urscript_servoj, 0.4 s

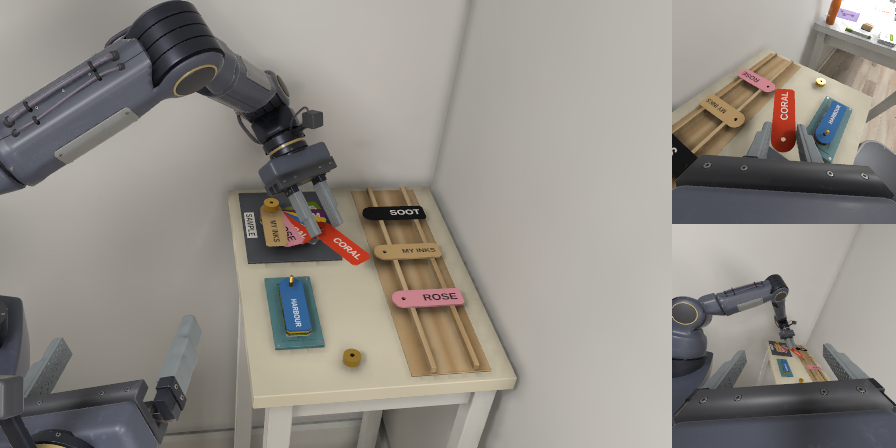R joints 8 9 -2 117 66 82 30, 371 -81 343, 5 100 -7, 92 -1 39, 110. L joints 15 53 -58 78 83 86 46, 523 453 84, 54 -55 -63, -72 -70 0, 35. Torso joints 491. Base. Camera 525 -519 825, 1 80 -61, 99 6 10
servoj([0.1446, 0.1574, -0.0415, 2.0497, 1.1592, 1.4318, 0.5193]) # right
rq_move(0) # right
servoj([0.2534, 0.9233, -1.0197, 1.3600, 1.4406, 1.4946, 0.8026]) # left
rq_move(174) # left
set_torso([0.491])
set_base([0.000, 0.000, 0.0000])

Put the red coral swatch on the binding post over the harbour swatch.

servoj([0.1443, 0.1562, -0.0413, 2.0491, 1.1593, 1.4320, 0.5211]) # right
servoj([0.1991, 0.9408, -1.0232, 1.3620, 1.2946, 1.6241, 0.6424]) # left
rq_move(194) # left
